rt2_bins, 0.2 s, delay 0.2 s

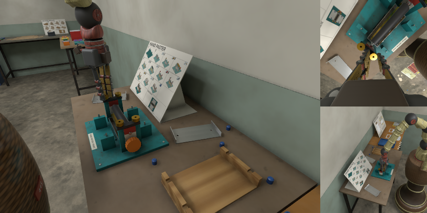R 409 299 138, 0 0 -100, -65 -76 0, 24. Base. Camera 388 -384 433, 30 82 -49, 93 -36 -3

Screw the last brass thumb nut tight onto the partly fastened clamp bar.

0 128 128 128 127 128 74 220 128 128 128
